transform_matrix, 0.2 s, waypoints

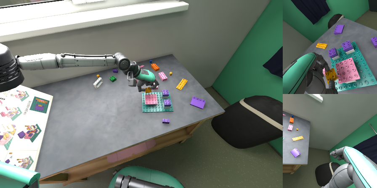R 396 -339 377, 0 0 -100, 100 0 0, 96, tips 15 -12 123, 21 106 124, 4 106 125, -13 107 122, -28 104 102. L 543 79 61, 0 1 -100, -46 89 0, 16, tips 17 -25 107, 17 -67 108, 7 -45 63, -10 -43 56, -22 -42 51. Base. Head 12 40. Camera 175 18 507, 59 16 -79, 20 -98 -5
right matrix: 0.001 1.000 -0.003 0.396 1.000 -0.001 0.001 -0.339 0.001 -0.003 -1.000 0.377; gripper: 0.096; thumb: 0.015 -0.012 0.123; index: 0.021 0.106 0.124; middle: 0.004 0.106 0.125; ring: -0.013 0.107 0.122; little: -0.028 0.104 0.102
left matrix: -0.889 -0.457 0.002 0.543 -0.457 0.889 0.006 0.079 -0.004 0.005 -1.000 0.061; gripper: 0.016; thumb: 0.017 -0.025 0.107; index: 0.017 -0.067 0.108; middle: 0.007 -0.045 0.063; ring: -0.010 -0.043 0.056; little: -0.022 -0.042 0.051
base: 0.000 0.000 0.000
head: 0.210 0.697

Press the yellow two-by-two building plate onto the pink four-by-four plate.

right matrix: 0.001 1.000 -0.002 0.396 1.000 -0.001 0.001 -0.339 0.001 -0.002 -1.000 0.377
left matrix: -0.955 -0.296 -0.006 0.521 -0.296 0.955 0.005 0.052 0.004 0.006 -1.000 0.058; gripper: 0.001; thumb: 0.017 -0.029 0.105; index: 0.018 -0.059 0.105; middle: 0.007 -0.044 0.063
